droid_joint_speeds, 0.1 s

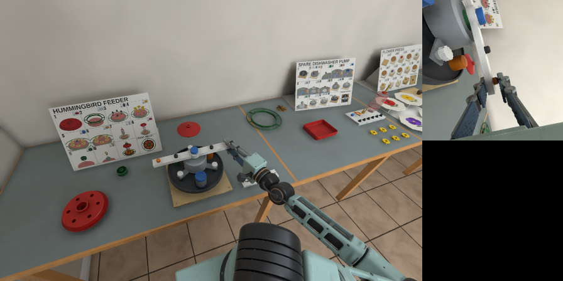R joints 123 111 60 135 83 4 -118, 481 -125 162, 95 30 -3, 3 1 100, 25. Torso joints 438. Base. Camera -3 110 727, 67 -22 -71, -31 -95 0

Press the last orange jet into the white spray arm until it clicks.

[0.01, 0.02, -0.01, -0.01, -0.10, -0.01, 0.08, 0.84, 0.005, 0.000, 0.000, 0.00]
